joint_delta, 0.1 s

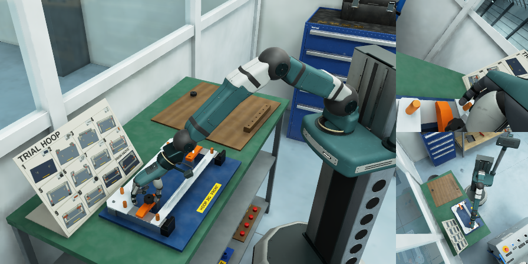R joints -2 52 81 1 0, 780 44 905, 16 1 -99, 99 4 16, 35, tips 17 10 124, 15 77 126, 6 44 74. Torso joints 647. Base. Camera 896 926 1746, -27 -79 -55, -95 31 1

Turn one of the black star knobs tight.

R495519463519500485t501507500i500500500m500500500 B500500500
